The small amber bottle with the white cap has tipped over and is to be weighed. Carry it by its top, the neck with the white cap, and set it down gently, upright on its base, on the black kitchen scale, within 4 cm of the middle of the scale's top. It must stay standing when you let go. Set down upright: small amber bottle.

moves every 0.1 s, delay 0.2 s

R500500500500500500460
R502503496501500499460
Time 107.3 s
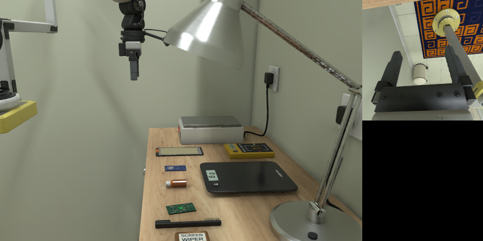C515 R466528470500600500508500400068

R505507490502500499468
R508513482504500497500
R512519475506500496500
R515525468506500494500
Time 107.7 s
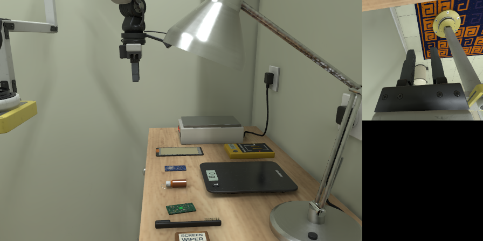C515 R467530467501600502508502400023

R518529463505500493500
R519531461504500491500
R519532460503501491500
R518533460502501491500
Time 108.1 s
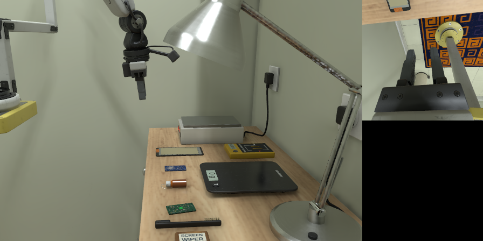C515 R474541453510599510509510401023

R518533461500501491500
R518534461498501491500
R517536462497501491500
R516537465496501492500
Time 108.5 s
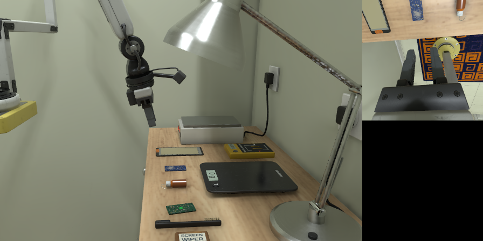C515 R482555437523597512509510401023

R514536468495501494500
R511533475495500496500
R507529483497500498500
R504523490498500499500
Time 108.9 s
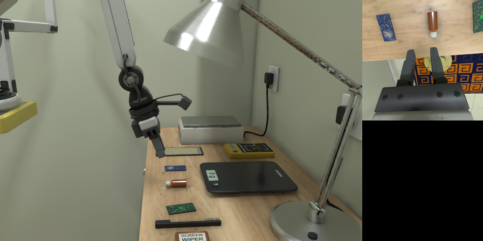C515 R488570423533594506508503400023

R501517495
R500510498499500501500
hold
hold
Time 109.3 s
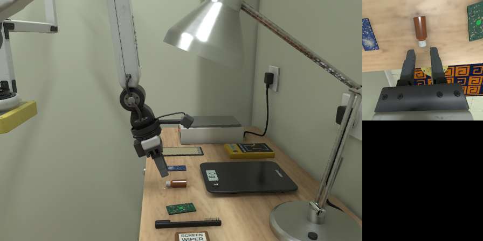C515 R490579419534594504509501400023

R500500501
R502505501
R503510502500500501500
R502513502
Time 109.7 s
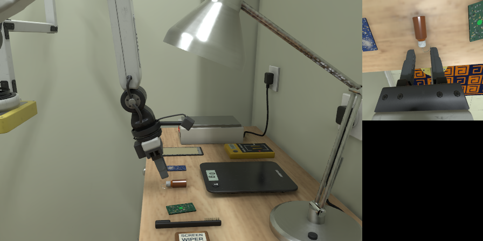C515 R490580419533594503509500400023

R501513501500499501500
R501511500499499501500
R501508499499500501500
R501505499
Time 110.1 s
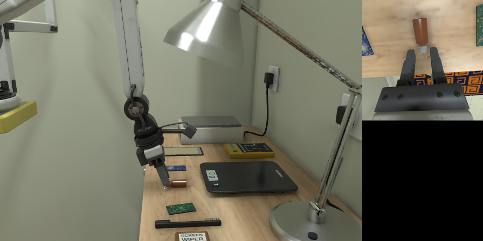C515 R491585419532595503510500400023

R501503498500501501500
R501502498
hold
hold
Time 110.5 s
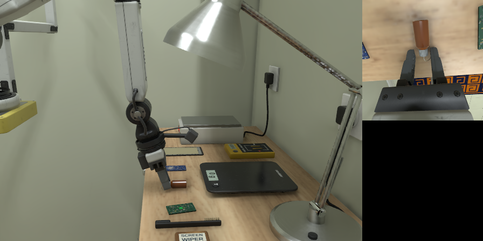C515 R491587419531595502509500400023

R500500500500500500497
hold
R500500500500500500497
hold
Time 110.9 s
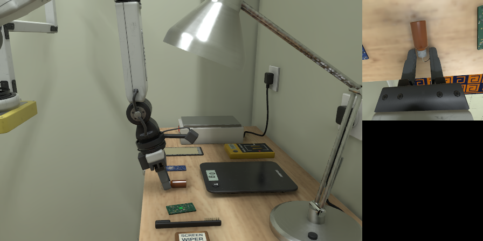C515 R491587418530595502509500400020

R500500500500500500497
hold
R500500500500500500497
hold
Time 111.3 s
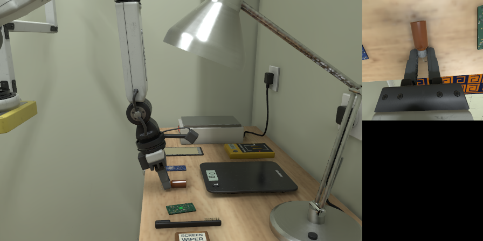C515 R491587418530595502509500400015

R500500500500500500497
hold
hold
R501491500500499499500
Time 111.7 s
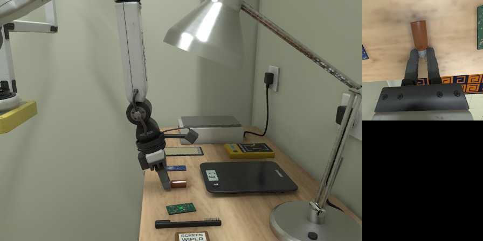C515 R491587418530595502509500400013

R503483500500497499500
R508478501500492500500
R512477502498487502500
R515479502496483504500
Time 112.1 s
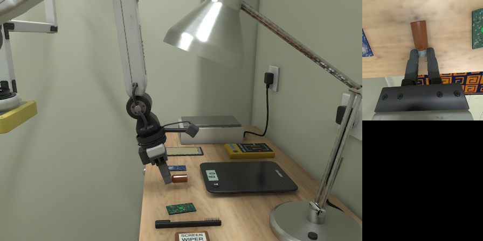C515 R492583419531595503512500401013

R515484503495482505500
R515488503495482505500
R515490502493482505500
R515492502492483505500
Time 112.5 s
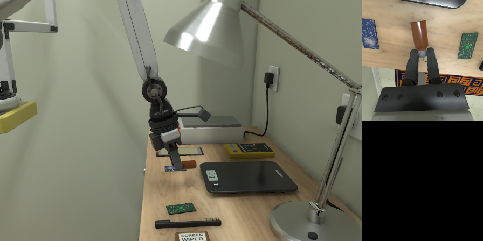C515 R498575420525597505536496407013

R514493502492483504500
R513494502492483504500
R513495502491483505500
R513495502490484505500
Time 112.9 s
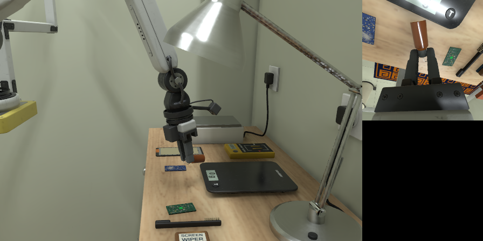C515 R504571420517598500559489420013

R513495502490484505500
R513496502490484505500
R513497502489485505500
R513497502488485504500
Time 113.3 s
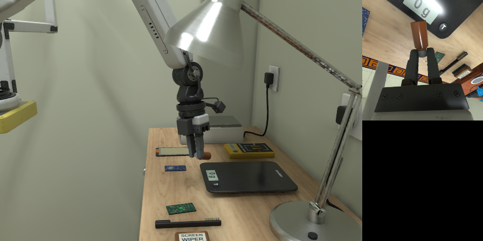C515 R510569421511599489577484438013

R513497502488485504500
R513497502488486505500
R513497503487486505500
R513497502486487504500
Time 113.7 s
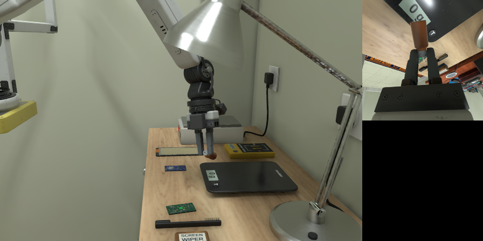C515 R515568422509596474590481460013

R513498502486487504500
R513498502486488505500
R513498503485488505500
R513499502484489504500
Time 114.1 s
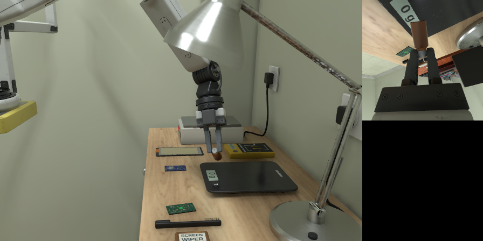C515 R521567423509590457597482482013

R513499502484489504500
R513499502484490504500
R513499503484490504500
R514500503483491503500
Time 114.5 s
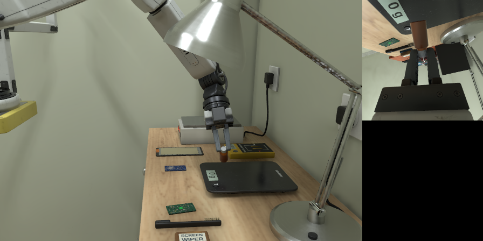C515 R526566424512578439599486502013

R514501503482492503500
R514502503482493502500
R514502503482494501500
R514503503482495501500
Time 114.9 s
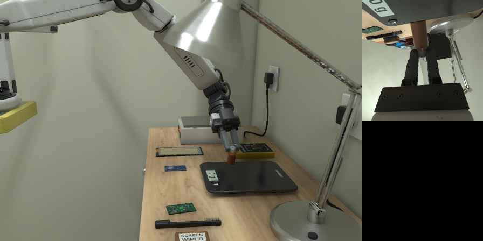C515 R532566425517561423598494517013

R513505502483496500500
R511507502486498499500
R509508502489499498500
R507509502493499498500
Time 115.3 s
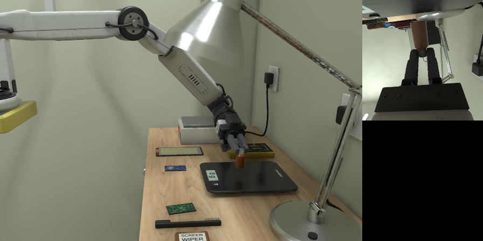C515 R538568426522540411597499524013

R504509501496499498500
R502506500
hold
hold
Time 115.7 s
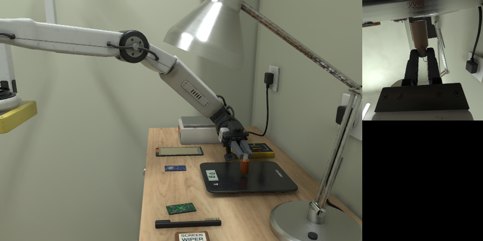C515 R540572427524531408597499525013

hold
hold
R500502500
R500503500
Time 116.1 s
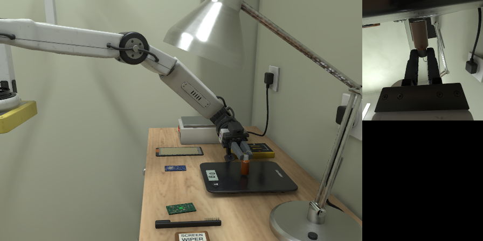C515 R540572427524531408597499525013

R500503500
hold
R500502500
hold
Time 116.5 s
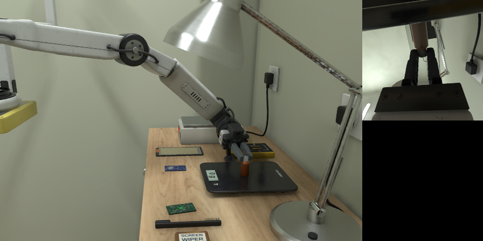C515 R540573427524531408597499525013

R499502500
R499502500
R500500500
hold
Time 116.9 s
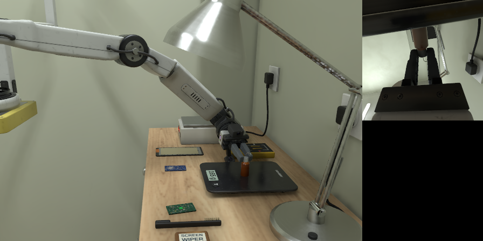C515 R540573427524531408597499525013

hold
hold
hold
hold
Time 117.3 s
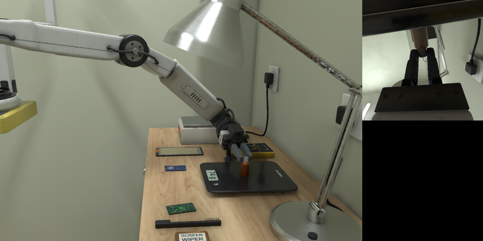C515 R540573427524531408597499525013

R500500500500500500505
hold
hold
R499499502
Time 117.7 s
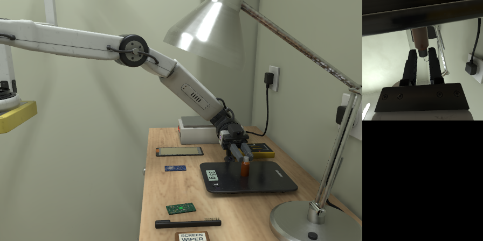C515 R540573427524531408597499525018

R498498505500500500509
R497493511
R496486517500500500540
R495474521
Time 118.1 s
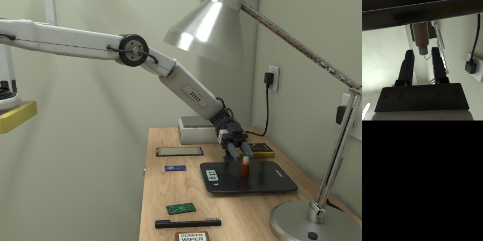C515 R540573428524531408597499525027

R495465522
R495462518
R496467513
R498478507
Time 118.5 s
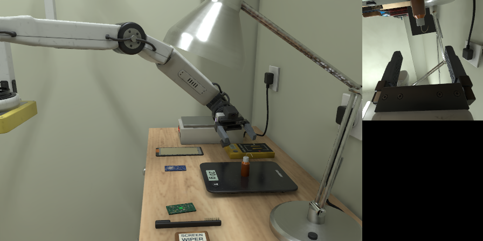C515 R538561437524531408597499525067

hold
R500499501
hold
hold
